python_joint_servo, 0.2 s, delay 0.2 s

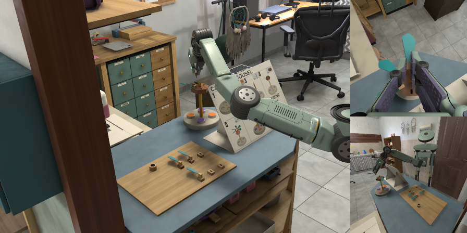R joints -1 104 67 54 88 79 5, 854 -404 263, 30 -54 -79, -87 -49 0, 7. Torso joints 614. Base. Camera 396 1174 883, 31 -83 -46, -95 -31 -7
arm.servo_j([-0.019, 1.822, 1.171, 0.949, 1.537, 1.380, 0.080])
arm.gripper.move(0.007)
torso.move(0.614)
base.move(0.000, 0.000, 0.000)

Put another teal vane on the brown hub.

arm.servo_j([-0.025, 1.792, 1.185, 0.996, 1.548, 1.351, 0.063])
arm.gripper.move(0.000)
